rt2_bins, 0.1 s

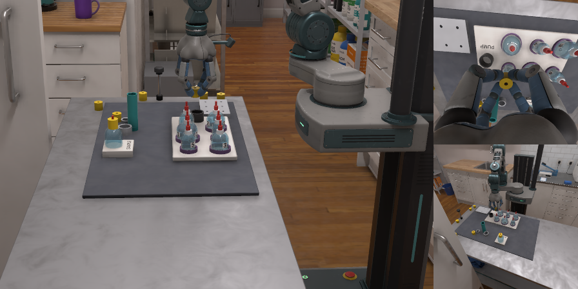R 453 -78 144, 1 0 -100, 66 76 0, 20, tips 0 -19 156, 20 0 156, 0 20 157, -20 0 156. Camera 539 1809 743, -7 -92 -38, -100 7 2

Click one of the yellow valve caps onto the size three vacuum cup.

0 123 146 132 127 127 129 246 128 128 128 128 128 128 128 128 128 128 128 128
